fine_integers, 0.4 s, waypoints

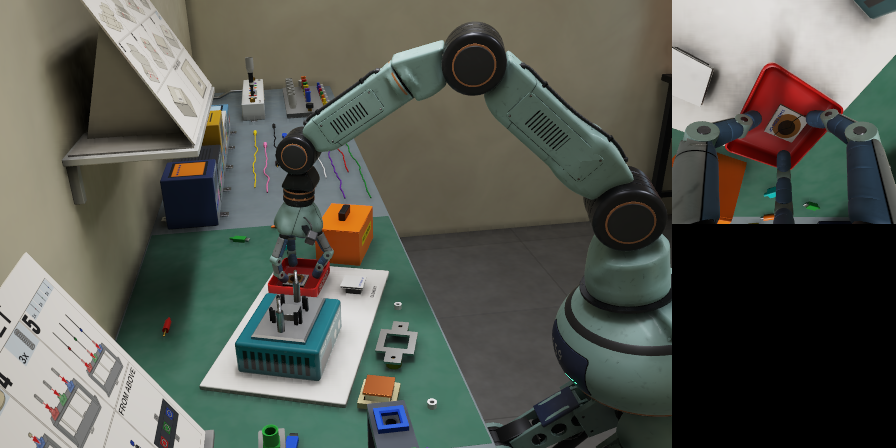R 534 -162 842, 8 -2 -100, 95 -31 8, 58, tips 0 -37 146, 32 18 146, -32 18 147. Base. Camera 558 987 1469, -8 -90 -42, -99 11 -4
53440,-16218,84237,24917,18044,714,5816,0,-3729,14620,3205,1838,14628,-3216,1827,14656,0,0,0

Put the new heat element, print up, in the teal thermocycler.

47627,-14022,87225,25002,17937,669,6730,0,-4232,14640,3652,2041,14628,-3619,2114,14656,11,4,-1
